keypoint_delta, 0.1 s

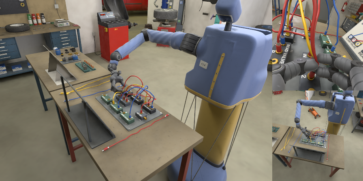R -105 740 1216, 34 41 -85, -86 -23 -46, 0, tips 0 -10 159, 15 7 160, -15 6 159. Base. Camera 830, 1 51 86, 100 -1 0

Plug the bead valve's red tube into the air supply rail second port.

R501503501501499499501499499t500517487i500485491m500486492 B500500500
